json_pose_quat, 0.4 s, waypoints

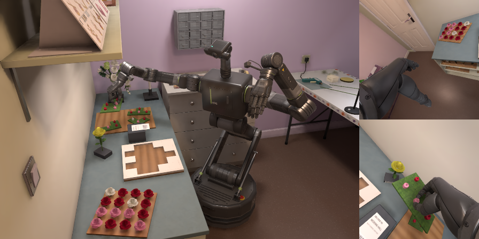R 478 -535 264, 0 -1 -100, 88 -47 0, 4, tips 15 32 124, 16 59 126, 7 45 63, -10 42 56, -22 41 51. L 453 329 421, 0 0 -100, -100 0 0, 96, tips 15 12 123, 21 -106 124, 4 -106 125, -13 -107 122, -28 -104 102. Base. Camera 1548 667 973, -73 -50 -48, -55 83 -3
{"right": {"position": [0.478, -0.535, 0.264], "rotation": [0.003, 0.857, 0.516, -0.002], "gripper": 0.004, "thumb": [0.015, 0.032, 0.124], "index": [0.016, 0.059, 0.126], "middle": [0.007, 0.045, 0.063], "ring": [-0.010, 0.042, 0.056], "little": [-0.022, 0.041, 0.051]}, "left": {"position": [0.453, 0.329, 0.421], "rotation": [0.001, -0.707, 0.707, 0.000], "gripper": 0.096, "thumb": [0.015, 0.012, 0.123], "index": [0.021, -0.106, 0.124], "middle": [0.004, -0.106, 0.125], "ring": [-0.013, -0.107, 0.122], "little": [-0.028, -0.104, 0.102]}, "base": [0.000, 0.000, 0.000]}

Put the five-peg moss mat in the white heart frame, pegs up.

{"right": {"position": [0.534, -0.419, 0.264], "rotation": [-0.001, 0.715, 0.699, -0.001], "gripper": 0.000, "thumb": [0.016, 0.044, 0.120], "index": [0.018, 0.047, 0.122], "little": [-0.021, 0.041, 0.051]}}
